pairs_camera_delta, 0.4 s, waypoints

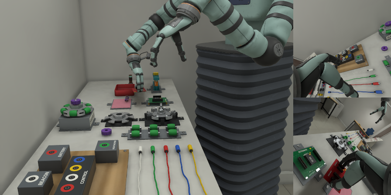R -33 -45 1259, 3 95 30, 17 29 -94, 52, tips 12 6 104, 18 70 105, 4 72 105. L 60 -101 759, 3 96 29, 86 -18 48, 81, tips 13 10 103, 18 -89 104, 3 -90 105. Base. Camera 409, -3 -96 -29

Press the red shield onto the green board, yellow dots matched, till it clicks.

R: position x=+30 y=-2 z=+5 rotation rx=-1.3 ry=-33.1 rz=-10.9 grip=-15 thumb thumb_x=+1 thumb_y=+14 thumb_z=-1 index index_x=+0 index_y=-9 index_z=-1 middle middle_x=-1 middle_y=-3 middle_z=+0 | L: position x=+1 y=+0 z=+0 rotation rx=+0.0 ry=+0.0 rz=+0.1 | base forward=+0 left=+0 turn_left=+0.0
